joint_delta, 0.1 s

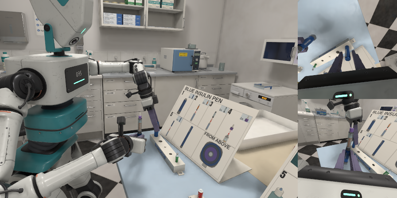R joints 17 45 -27 114 -78 54 -55, 420 -47 91, 16 93 -32, 98 -17 0, 19. L joints 91 30 -92 109 71 -85 -98, 490 89 80, 33 1 -94, -3 100 0, 38. Torso joints 353. Base. Camera 521 -762 489, -9 95 -30, 99 10 4

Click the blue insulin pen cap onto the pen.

R500500500500501500500481 L500500500500500500500462 B500500500
